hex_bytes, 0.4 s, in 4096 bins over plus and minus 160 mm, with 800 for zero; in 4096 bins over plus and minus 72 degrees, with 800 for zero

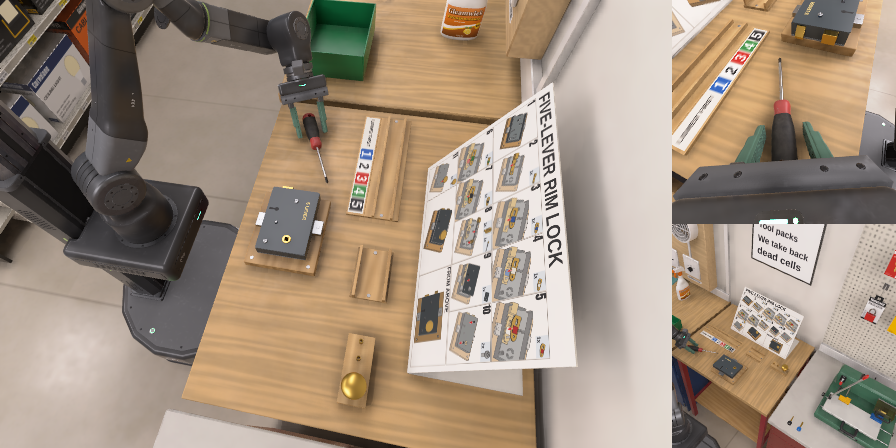R -87 753 665, 17 74 -65, -97 0 -26, 52. Base. Camera 1672, -3 88 47, 100 4 0

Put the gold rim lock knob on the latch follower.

9AC80965180080080085F800800800
